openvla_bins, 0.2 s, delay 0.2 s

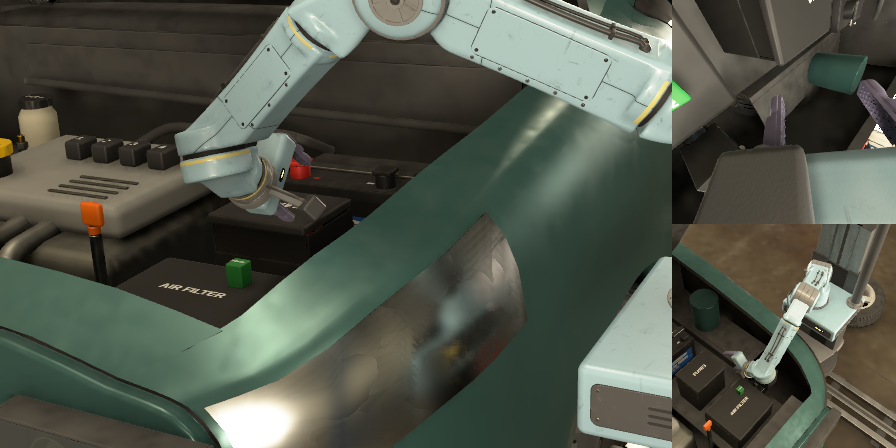R -67 -18 1510, 42 36 84, 26 -93 27, 72. Base. Camera 724, -6 -94 -34

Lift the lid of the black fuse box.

122 141 148 132 128 126 227 128 128 128
